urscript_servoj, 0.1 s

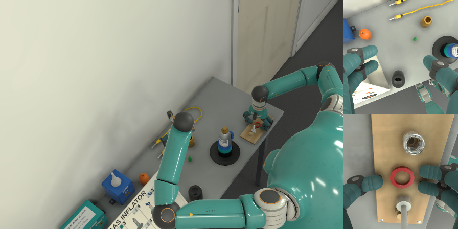R joints 47 66 -42 122 -115 90 52, 381 -259 8, 0 0 -100, -99 -12 0, 43, tips 0 -30 130, 12 29 130, -12 29 130. L joints 96 68 -44 115 -91 95 -47, 499 162 323, 35 -16 -92, -42 -91 0, 62, tips 0 40 146, 12 -39 147, -12 -39 147. Torso joints 439. Base. Camera -132 773 1637, 44 -42 -80, -78 -61 -11
servoj([0.8173, 1.1466, -0.7320, 2.1304, -2.0014, 1.5752, 0.9095]) # right
rq_move(169) # right
set_thumb([0.000, -0.030, 0.130]) # right
set_index([0.012, 0.029, 0.130]) # right
set_middle([-0.012, 0.029, 0.130]) # right
servoj([1.6703, 1.1930, -0.7654, 1.9987, -1.5904, 1.6566, -0.8216]) # left
rq_move(129) # left
set_thumb([0.000, 0.040, 0.146]) # left
set_index([0.012, -0.039, 0.147]) # left
set_middle([-0.012, -0.039, 0.147]) # left
set_torso([0.439])
set_base([0.000, 0.000, 0.0000])

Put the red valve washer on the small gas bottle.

servoj([0.8170, 1.1469, -0.7323, 2.1304, -2.0028, 1.5746, 0.9098]) # right
rq_move(176) # right
set_thumb([0.000, -0.027, 0.130]) # right
set_index([0.012, 0.027, 0.130]) # right
set_middle([-0.012, 0.026, 0.130]) # right
rq_move(128) # left
set_index([0.012, -0.040, 0.147]) # left
set_middle([-0.012, -0.040, 0.147]) # left
